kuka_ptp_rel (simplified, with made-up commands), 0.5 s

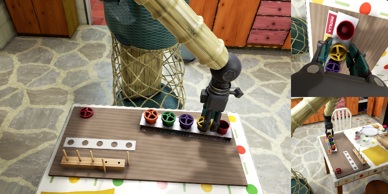R joints 123 18 40 111 -67 -47 9, 666 -32 779, 1 0 -100, 87 -50 1, 50. Torso joints 532. Camera 1096 -445 1401, -68 26 -68, 35 94 2

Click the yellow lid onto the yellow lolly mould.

PTP_REL {A1 0.81, A2 0.82, A3 1.06, A4 0.38, A5 0.38, A6 -1.44, A7 -0.15}
GRIP(41.1)
SET_torso({t1 -0.8})
